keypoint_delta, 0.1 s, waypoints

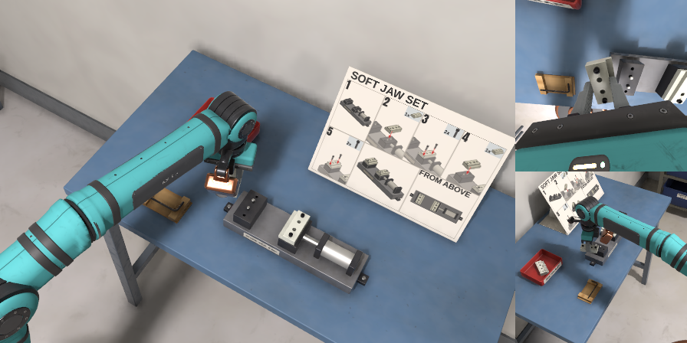R -8 1109 733, 0 100 1, 98 0 -19, 31. Camera 1240, 4 83 56, 100 -5 0

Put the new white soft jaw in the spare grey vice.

R549510456534501500468500500
